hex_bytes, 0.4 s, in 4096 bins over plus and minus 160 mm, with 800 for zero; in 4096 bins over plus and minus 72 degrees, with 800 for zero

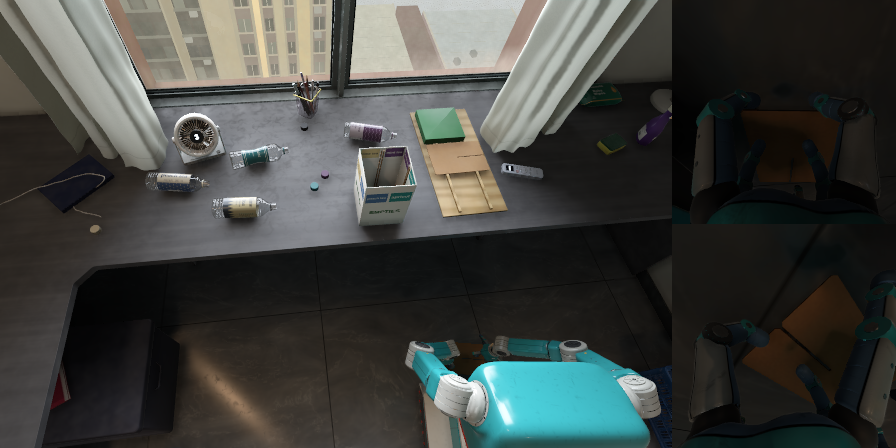R 794 1904 363, -5 100 -2, -100 -5 6, 44, tips 0 -29 111, 96 0 109, 0 28 111, -97 0 108. L 591 1895 348, 13 99 -1, -66 9 74, 71, tips 0 43 123, 42 0 123, 0 -41 123, -41 0 123. Base. Camera 1930, 3 87 50, 100 -4 0

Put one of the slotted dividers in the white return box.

80480574F800800800A678008008008008008008008008008008008009768877DF78287E80871D800800800800800800800800800800800800800800800
